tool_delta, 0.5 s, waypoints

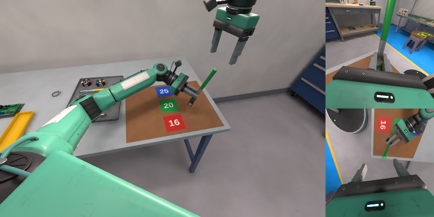R 203 215 445, 0 100 1, -45 -1 89, 80. L 161 439 498, 85 30 -44, -48 7 -87, 15. Camera 581, 0 74 68, 100 0 0

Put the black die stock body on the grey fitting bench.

R495488501500500500500 L460475508494449512486
